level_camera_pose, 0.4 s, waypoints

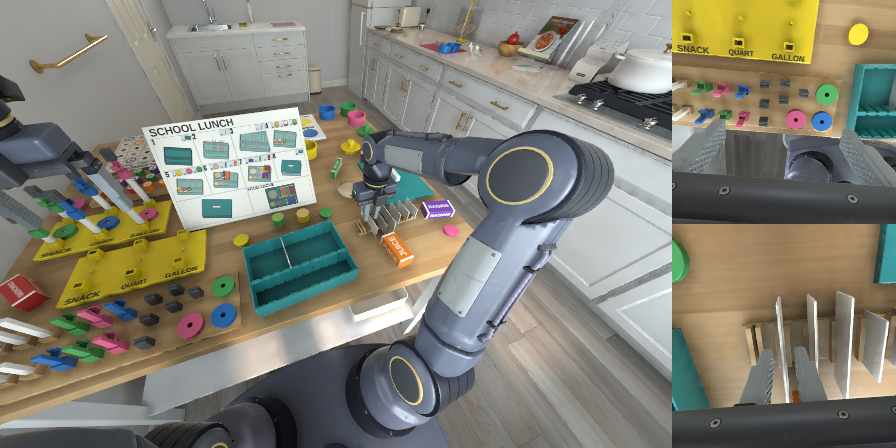R 103 491 466, 0 100 0, 94 0 35, 20. L -395 246 242, 0 100 0, 95 0 32, 110. Base. Head -19 49. Camera 543, 0 75 66, 100 0 0
R526623366500600500594500535020 L401561310500600500595500532110 B500500500 E500500

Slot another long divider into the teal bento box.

R526624366500600500594500535020
